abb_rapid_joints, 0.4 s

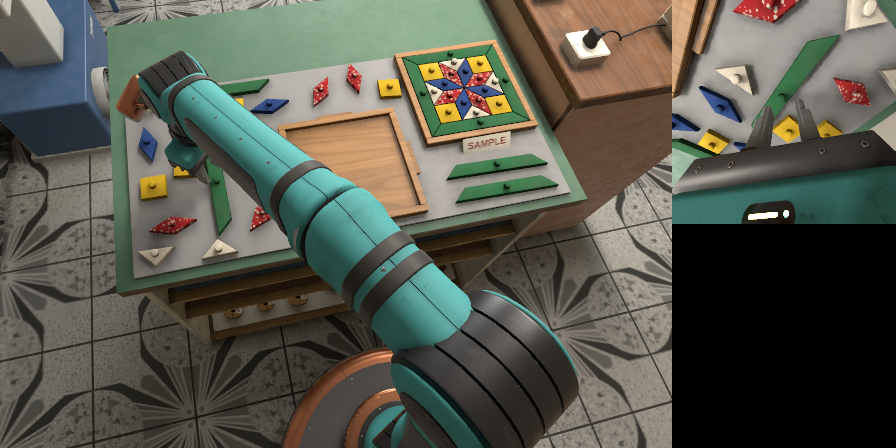R joints -27 5 103 0 72 -23, 628 290 72, 0 0 -100, -77 64 0, 31. Base. Camera 147 191 815, 39 -14 -91, -22 -97 5
MoveAbsJ [-27.2,5.3,103.0,-0.3,71.6,-22.7], vmax, fine, tool0;
g_MoveTo 30.6;
Set_base [0.0,0.0,0.0];

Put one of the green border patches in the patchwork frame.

MoveAbsJ [-26.9,6.0,104.8,-0.3,69.1,-23.0], vmax, fine, tool0;
Set_base [0.1,0.2,0.0];
